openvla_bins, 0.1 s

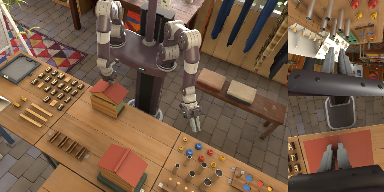R -211 -93 1453, 6 42 90, 89 38 -24, 14. L 285 183 1229, 22 97 10, 94 -24 25, 14. Base. Camera 1352, 6 -60 -80

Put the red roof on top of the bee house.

128 129 129 128 128 128 18 128 128 128 128 128 128 37 128 128 128
